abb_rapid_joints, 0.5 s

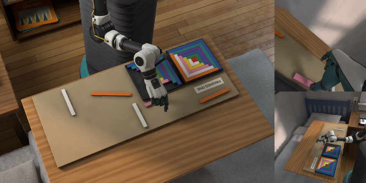R joints 14 17 99 -2 -66 26, 539 -376 59, 18 -7 -98, 91 -38 20, 54, tips 16 -1 125, 15 94 125, 6 43 74, -10 40 66, -21 39 60. Torso joints 347. Base. Camera 936 -1134 1563, -29 42 -86, 78 63 4
MoveAbsJ [13.7,17.4,98.8,-2.4,-66.0,26.0], vmax, fine, tool0;
g_MoveTo 54.2;
Set_thumb [16.3,-0.5,124.7];
Set_index [14.8,94.0,125.1];
Set_middle [6.4,43.4,74.4];
Set_ring [-10.2,40.2,65.6];
Set_little [-21.2,38.8,59.7];
Set_torso [346.9];
Set_base [0.0,0.0,0.0];

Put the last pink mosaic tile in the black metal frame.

MoveAbsJ [13.1,17.2,97.8,-2.9,-64.4,26.4], vmax, fine, tool0;
g_MoveTo 54.3;
Set_thumb [16.1,-0.2,124.4];
Set_index [14.8,93.9,125.1];
Set_ring [-10.3,40.2,65.6];
Set_little [-21.6,38.7,59.6];
Set_base [0.0,0.1,0.0];
